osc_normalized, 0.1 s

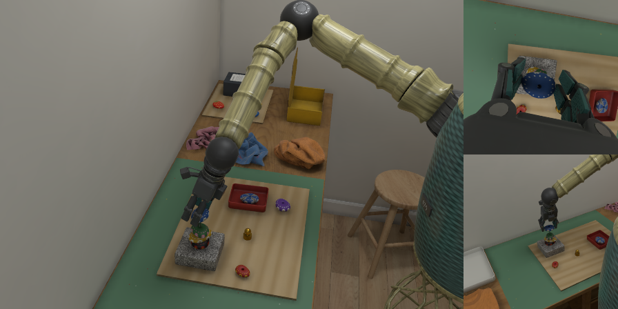R 764 -180 178, 30 -12 -95, -38 -93 0, 64. Camera 695 935 1112, -2 -83 -55, -100 0 3

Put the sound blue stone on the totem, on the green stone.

[-0.003, 0.006, -0.002, 0.000, 0.000, 0.000, 0.03]
